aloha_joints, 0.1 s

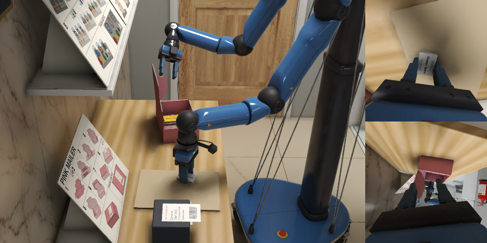R joints 20 19 86 57 -102 -108, 568 -196 143, 21 80 -57, -93 -3 -37, 50. L joints 16 26 69 0 -95 -48, 575 355 21, 1 -1 -100, 53 85 0, 39. Torso joints 715. Base. Camera 795 1629 1061, -13 -83 -53, -99 15 1
[0.278, 0.457, 1.212, 0.007, -1.664, -0.838, 0.41, 0.342, 0.329, 1.494, 0.992, -1.786, -1.883, 0.53, 0.715, 0.000, 0.000, 0.000]

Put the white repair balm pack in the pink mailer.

[0.277, 0.458, 1.222, 0.007, -1.676, -0.837, 0.32, 0.342, 0.329, 1.494, 0.992, -1.786, -1.883, 0.53, 0.715, 0.000, 0.000, 0.000]
